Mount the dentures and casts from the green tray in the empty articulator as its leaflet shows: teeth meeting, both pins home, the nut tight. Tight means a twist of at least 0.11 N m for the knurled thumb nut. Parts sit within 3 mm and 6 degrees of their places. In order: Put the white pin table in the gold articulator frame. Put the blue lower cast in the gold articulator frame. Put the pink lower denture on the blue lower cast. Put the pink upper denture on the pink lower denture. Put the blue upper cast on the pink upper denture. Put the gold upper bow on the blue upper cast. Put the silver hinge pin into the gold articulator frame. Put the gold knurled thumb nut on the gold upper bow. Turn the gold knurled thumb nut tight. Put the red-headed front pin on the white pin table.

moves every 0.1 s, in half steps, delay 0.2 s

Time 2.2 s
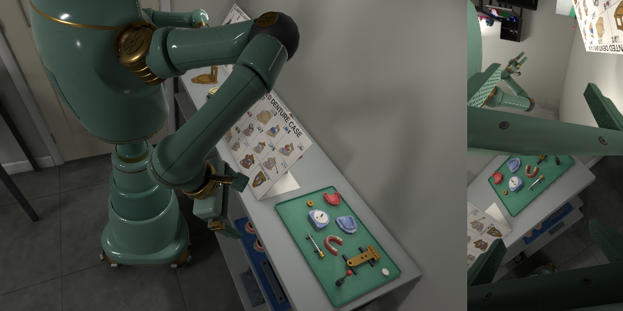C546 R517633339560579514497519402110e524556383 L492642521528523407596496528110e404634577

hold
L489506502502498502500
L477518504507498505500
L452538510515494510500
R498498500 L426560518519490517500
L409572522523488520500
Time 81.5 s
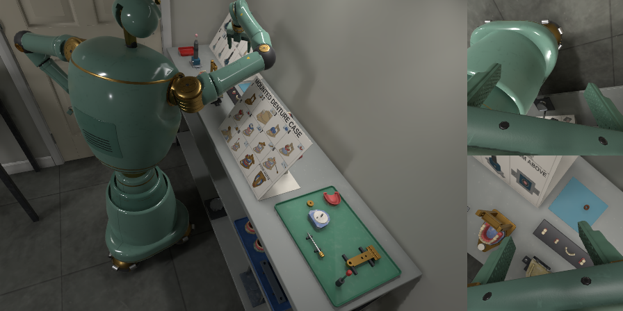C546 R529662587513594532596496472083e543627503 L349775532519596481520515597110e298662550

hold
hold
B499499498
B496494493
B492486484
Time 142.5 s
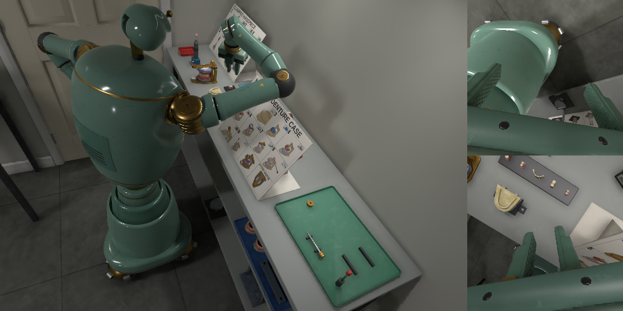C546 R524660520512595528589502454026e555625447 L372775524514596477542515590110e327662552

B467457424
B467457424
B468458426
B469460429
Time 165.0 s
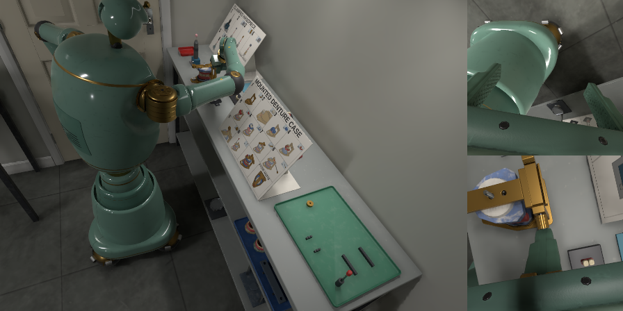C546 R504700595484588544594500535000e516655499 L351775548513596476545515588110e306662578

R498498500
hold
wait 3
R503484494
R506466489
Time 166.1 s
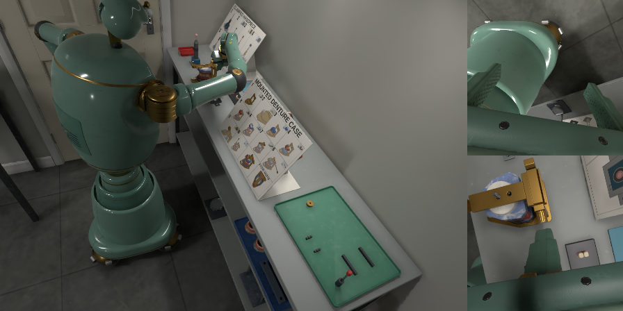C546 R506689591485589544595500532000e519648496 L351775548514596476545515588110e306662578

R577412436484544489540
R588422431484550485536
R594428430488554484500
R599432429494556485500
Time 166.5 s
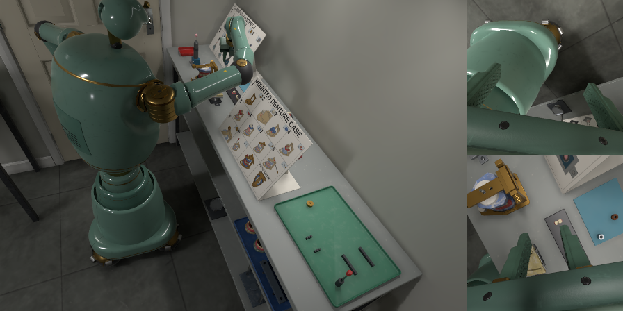C546 R521670578503593536600496503045e522634488 L351775548514596476545515588110e306662578

R599436427499556492500
R597438427502556498500
R595442424503558505500
R590446421505558507500
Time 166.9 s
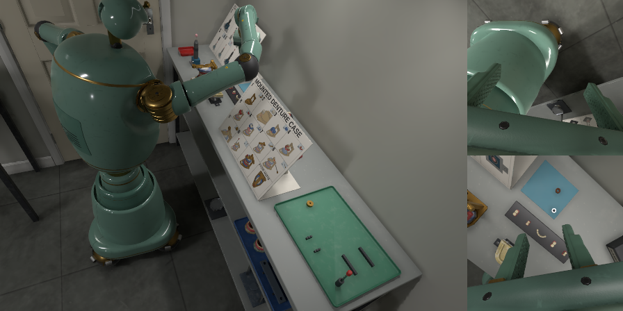C546 R541657562521593530592491463045e525624477 L351775548514596476545515588110e306662578

R584452416507558507500
R577460415507554507500
R556474430505540505500
R532486452504526503500
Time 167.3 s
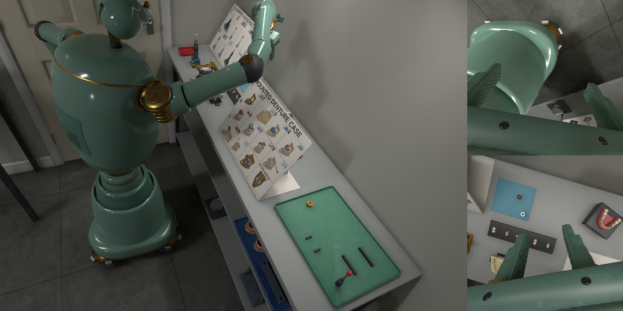C546 R558647545526593525570499429045e527620466 L351775548514596476545515588110e306662578

R514496476502514502500
hold
hold
hold
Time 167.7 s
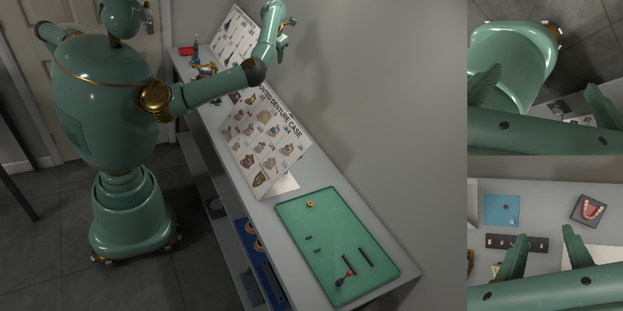C546 R563645539527593524561502421045e528620462 L351775548513596476545515588110e306662578

B500499499
B500494492
B500484479
R503500494500500500500 B501473464
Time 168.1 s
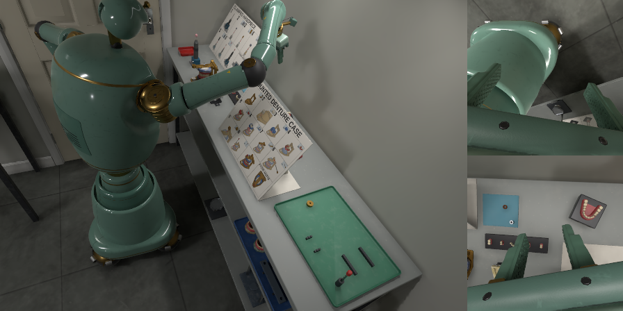C546 R564645537528593523560502420045e528620460 L352775548513596476546515587110e308662578

B500463450
R505500497 B500455439
B499449432
B499447428
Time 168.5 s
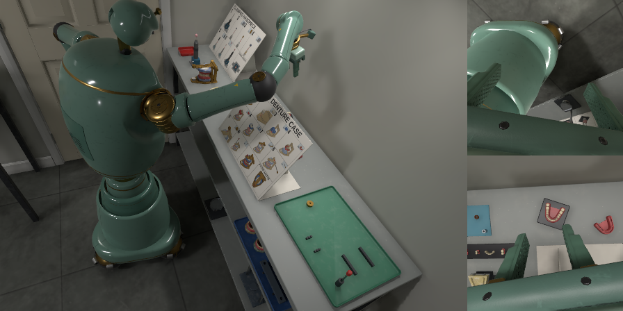C546 R582645503531593519548501413045e536620432 L374775543510596474558515580110e334662579

B499446427
B499448431
B499452437
B500460447
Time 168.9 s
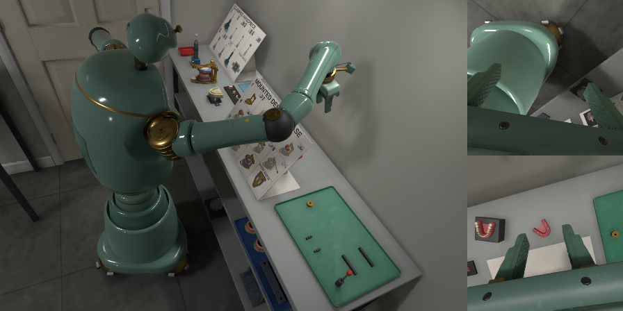C546 R601645447534593512529502404045e541620388 L405775530504596473573515566110e374662574

B501470460
B501481475
B500492489
hold
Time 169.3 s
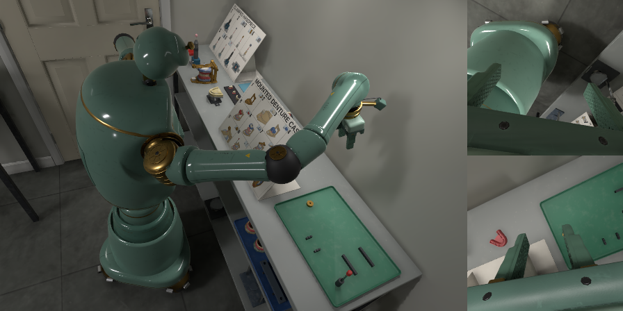C546 R606645413535593508517502402045e539620362 L422775519501596473581515557110e397662567

hold
hold
hold
hold
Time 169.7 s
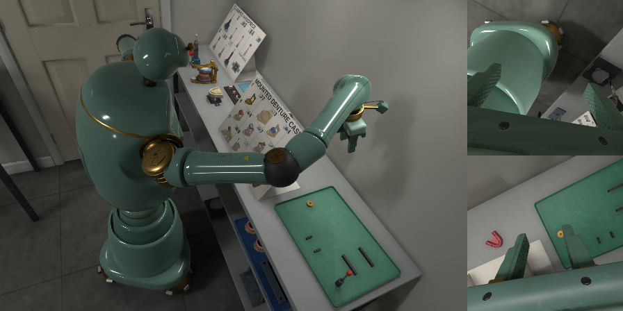C546 R606645412535593508517502401045e539620361 L423775519501596473581515556110e398662567

hold
R496494485500502502500
R496490465502506502500
R497486433503514505500
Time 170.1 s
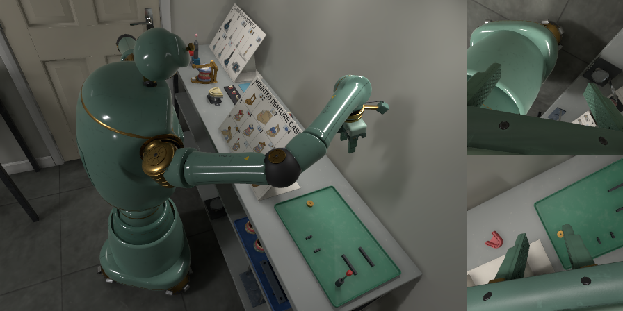C546 R606645411535593507516502401045e539619361 L423775519501596473581515556110e397662567

R499488407503520507500
R504506397501526504500
R509530408502532500500
R501568454506534499500
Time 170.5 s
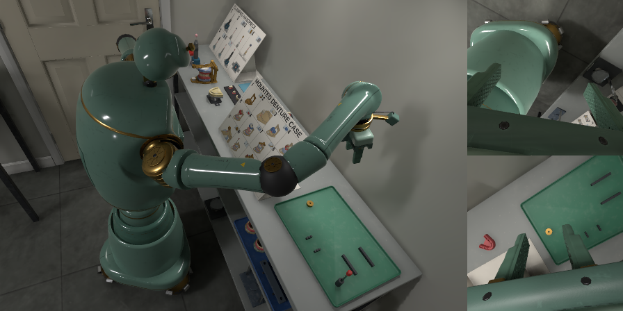C546 R606644394533594505503504400045e536620351 L423775519501596473581515556110e397662567

R489598502511534498500
R480610535512534500500
R474608546513534506500
R472608550513534518500
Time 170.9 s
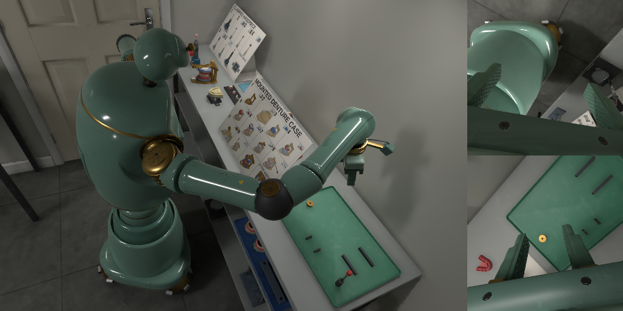C546 R605662391534594502477510403045e535630344 L423775519501596473581515556110e397662567

R472610548512534528500
R473612542504532535500
R474612536500530536500
R477602527499524530500
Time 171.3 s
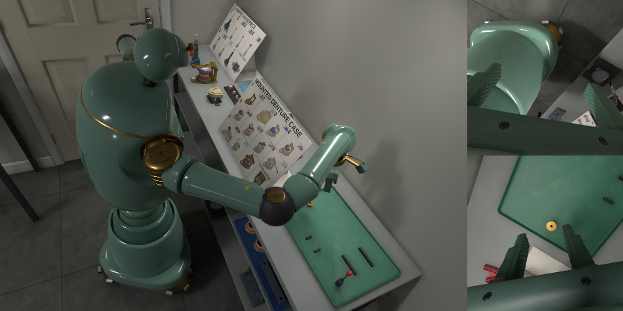C546 R599686401516599502452510413045e540640350 L423775519501596473581515556110e398662567

R485590518499516520500
R491566509498508510500
R495544503
R498520500
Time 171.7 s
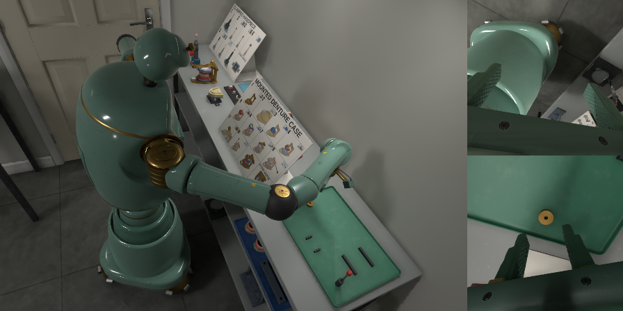C546 R596705406500600500440500420045e544649357 L423775519501596473581515556110e397662567

hold
hold
R500498500
R500500500
R503506494
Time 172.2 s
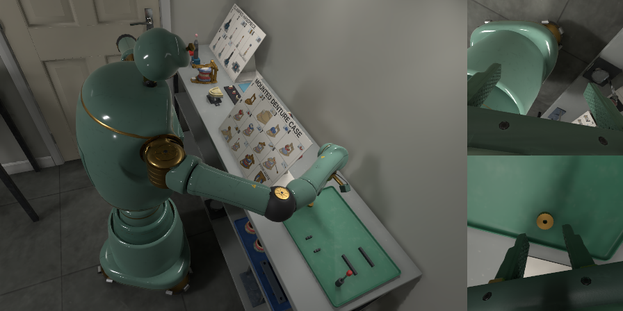C546 R596708406500600500440500420045e544650357 L423775519501596473581515556110e397662567

R506516491502502500500
R505526493
R500532498
R498532500
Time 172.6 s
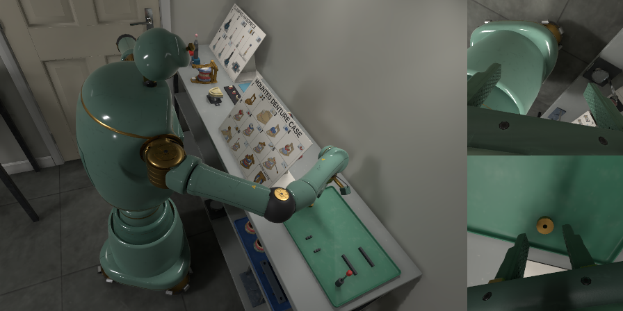C546 R597711404500600500439500421045e544652357 L423775519501596473581515556110e397662567

R498526500
R500514500
R500504500
hold
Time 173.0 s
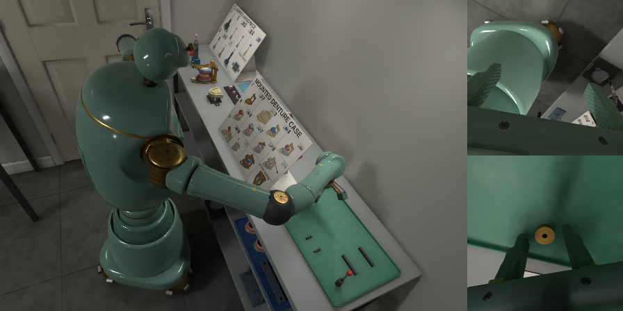C546 R597717404500600500439500421045e544655357 L423775519501596473581515556110e397662567

R498500500500500500460
R500498500500500500460
R500498500500500500469
hold
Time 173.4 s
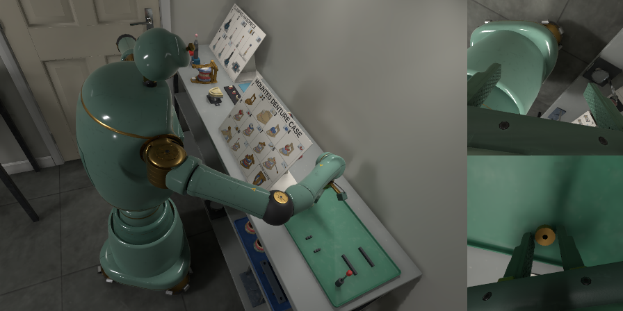C546 R597717404500600500439500421023e544655357 L423775519501596473581515556110e397662567

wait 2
R500486498
R505470495500498500500
R510446489500490498500
R513424484499482496500
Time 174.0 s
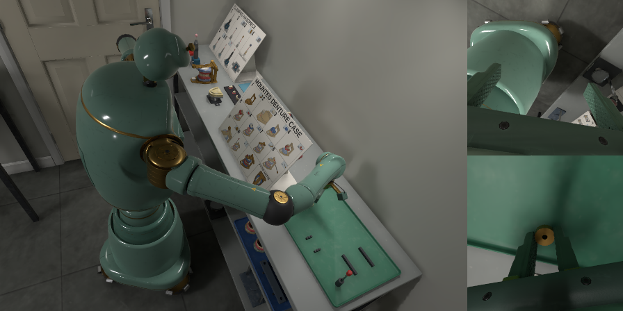C546 R597715404500600500439500420023e544653357 L423775519501596473581515556110e397662567

R514402476500470488500
R515390470499458480500
R512384465496450473500
R508384463493446470500
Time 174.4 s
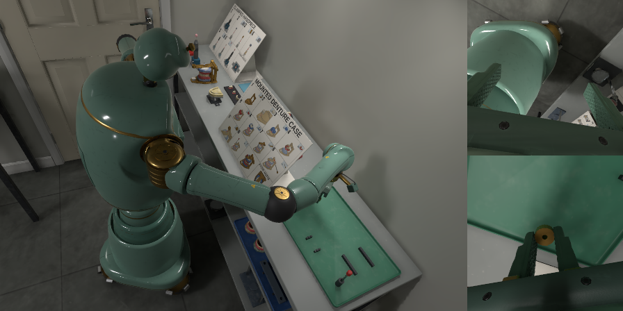C546 R600698400507600501454504411023e542644352 L423775519501596473581515556110e397662567

R502384460489442470500
R499386457484440473500
R491386456481440483500
R484388461477438490500
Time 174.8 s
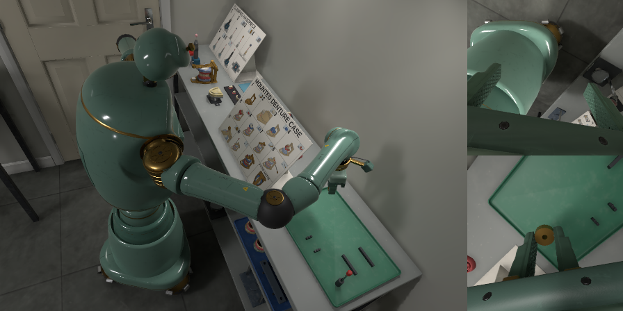C546 R601673392528596502495503400023e535634341 L423775519501596473581515556110e397662567

R474388484474436496500
R464392510474434500500
R458410548477430502500
R455432578481428503500
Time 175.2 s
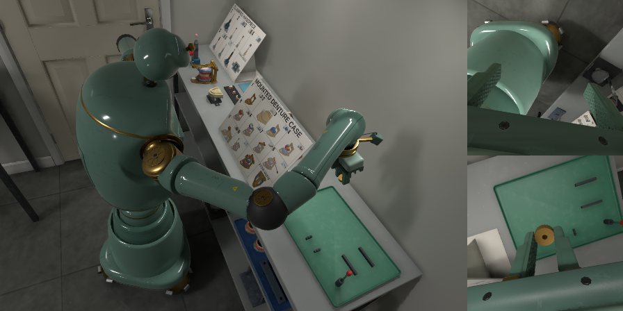C546 R598652386535594502535489407023e530626339 L423775519501596473581515556110e397662567

R456456594484430501500
R460472595486436500500
R470486574490452500500
R482494550494470499500
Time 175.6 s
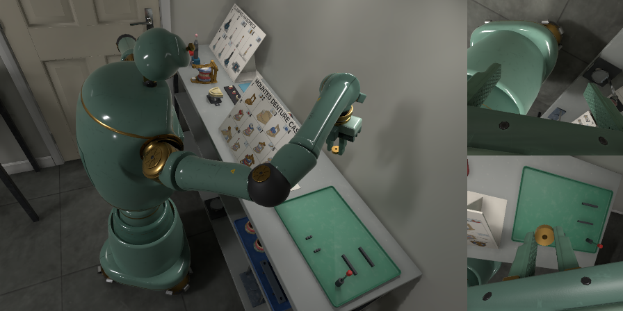C546 R587637403533594506580476445023e531613349 L423775519501596473581515556110e397662567

R492498523498484500500
R497500506
hold
hold
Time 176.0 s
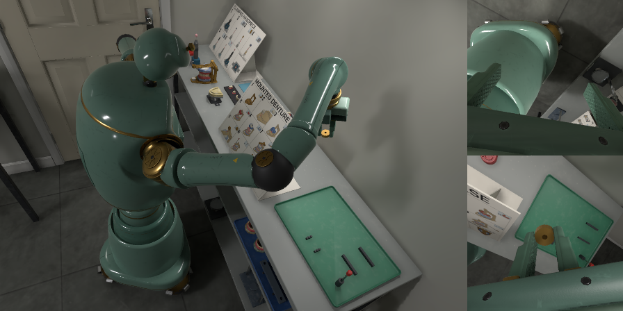C546 R584635412532594508589473463023e532612352 L423775519501596473581515556110e398662567

hold
B501502506
B503507517
B505513529
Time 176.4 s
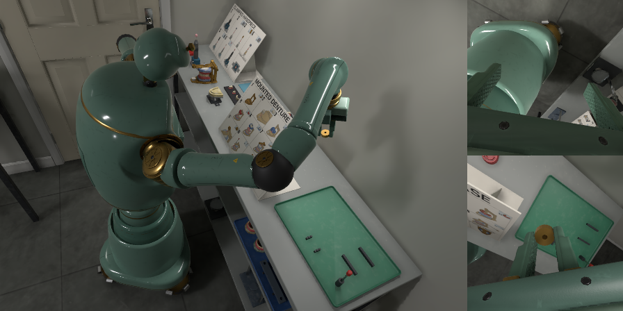C546 R584635413532594509589473463023e532612353 L422775519501596473581515557110e397662567

B507519540
B509524551
B510527560
R498498502 B510531567
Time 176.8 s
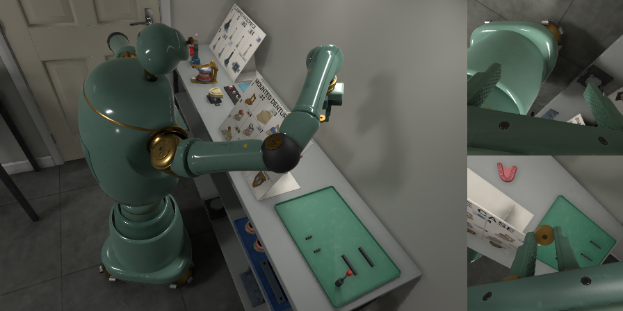C546 R585635439531594512593473474023e540612373 L412775526504596473574515566110e381662571

B511534572
B512536577
B512536579
B512536578
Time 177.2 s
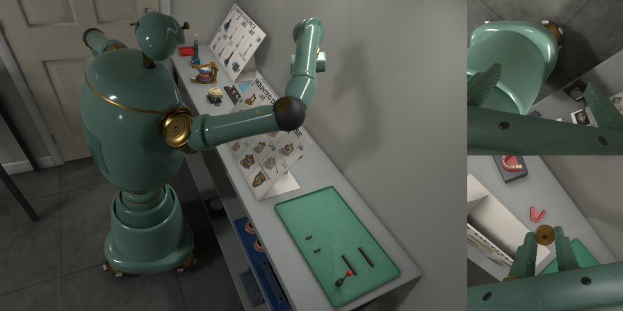C546 R578635487527594518596473494023e548612413 L391775536510596474558515580110e352662572

B512535576
B511533572
B510530566
B509527558
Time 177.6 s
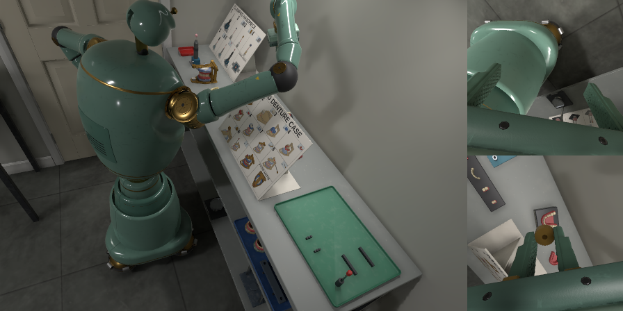C546 R561635535523594524595473516023e548612456 L367775541515596477539515591110e321662567

B508522548
B507517537
B505512526
B502506513
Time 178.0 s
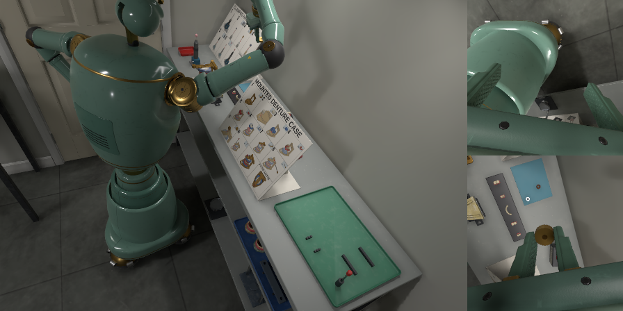C546 R543635564519594527592473529023e542612484 L351775541518596480525515596110e301662560

hold
hold
hold
hold
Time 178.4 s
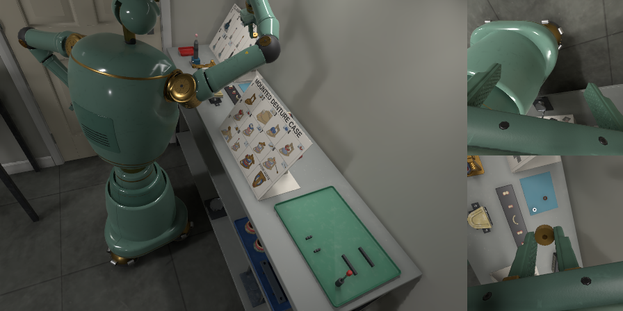C546 R540635568518594528591473531023e541612488 L349775540519596480523515596110e298662559

hold
hold
hold
hold
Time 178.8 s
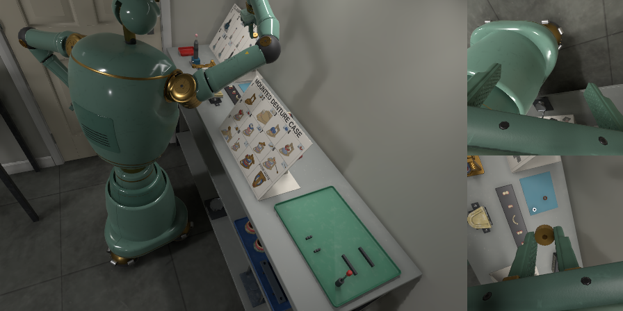C546 R540635568518594528591473531023e541612488 L349775540519596480523515596110e298662559

R498500500
R489508506498494500500
R477518515496486497500
R457534529491470494500
R438548543489452492500
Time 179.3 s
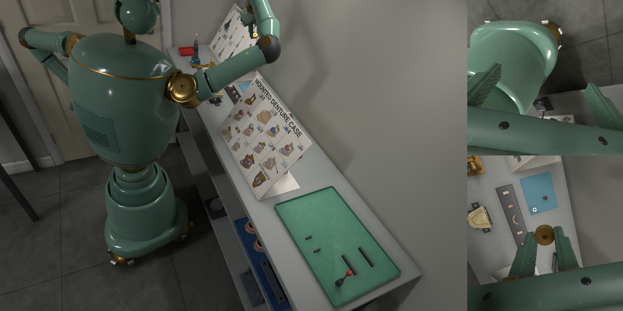C546 R539637569518595527590473534023e541612490 L349775540519596480523515596110e298662559

R427558553491438491500
R422562556494428489500
R422562556496420485500
R422560554498418486500
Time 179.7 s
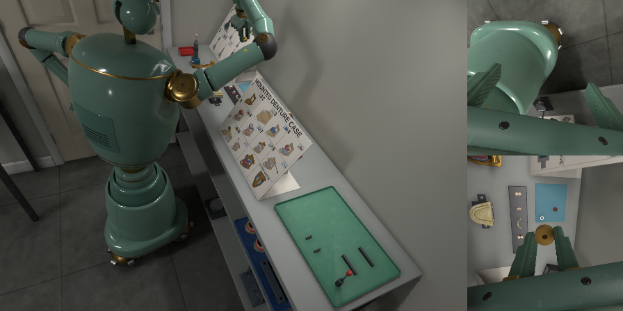C546 R526647579515595527569471566023e538615500 L349775540519596480523515596110e298662559

R425560553496418485500
R427560551490420484500
R427562549482422485500
R428564545473424490500
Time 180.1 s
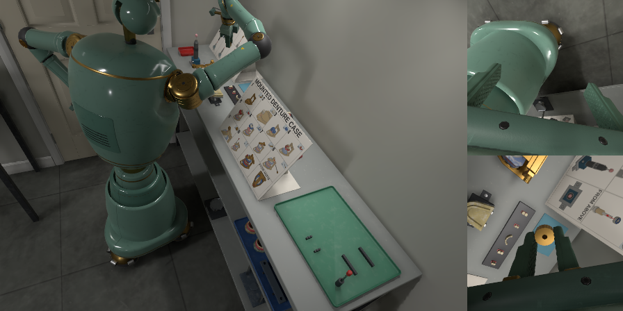C546 R510660591509595530516469594023e534620512 L349775540519596480523515596110e298662559

R428568543466428495500
R433570540464432498500
R442572533472444499500
R453568527482460501500
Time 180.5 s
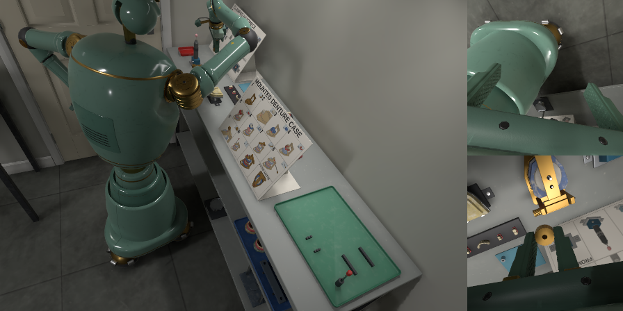C546 R497672600504599516468486594023e523623525 L349775540519596480523515596110e298662559

R473554514492478501500
R491536505
R500518500
hold
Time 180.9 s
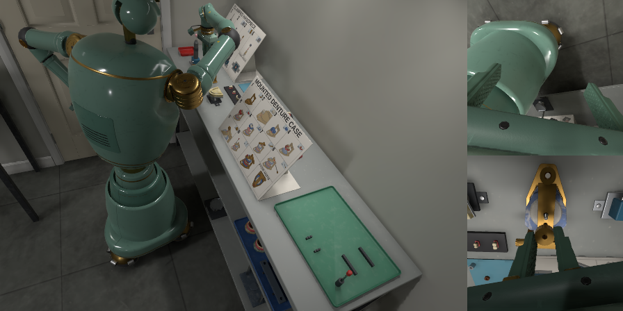C546 R487688606501600501440500580023e509631537 L349775540519596480523515596110e298662559

hold
hold
R498500498
R494502497
R492504497500500502500
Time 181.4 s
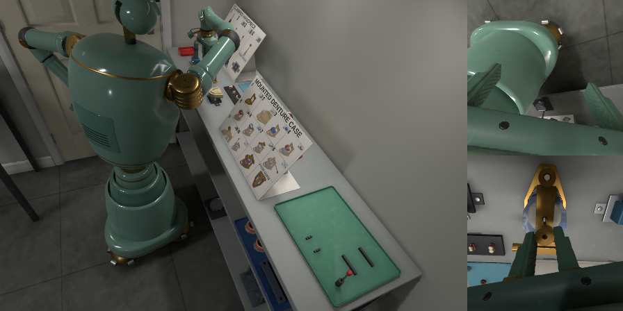C546 R487689606501600501440499580023e510632537 L349775540519596480523515596110e298662559

R490506496
R493506495
R496508497
R498508498
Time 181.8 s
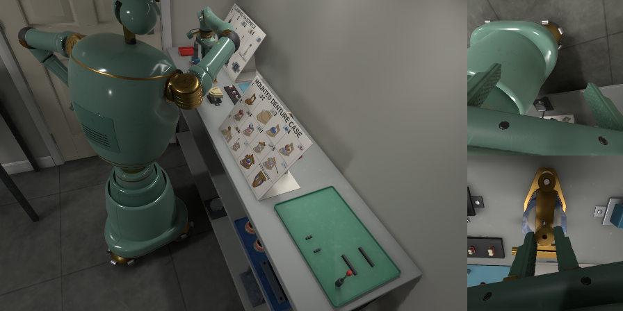C546 R485691605500600501440499580023e510632538 L349775540519596480523515596110e298662559

R498510498498500500500
R500510498
R498510500
R500510500
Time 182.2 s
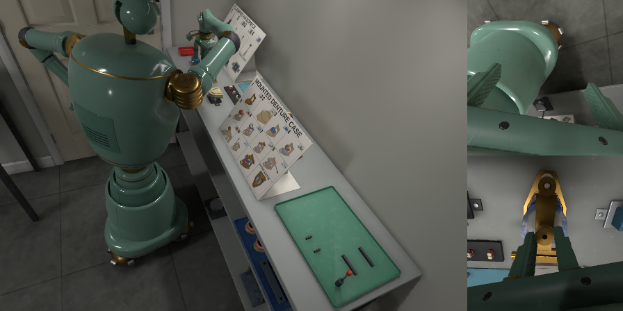C546 R485693605500600500440500580023e510634538 L349775540519596480523515596110e298662559

R500510498
R500506498
R500506498
hold
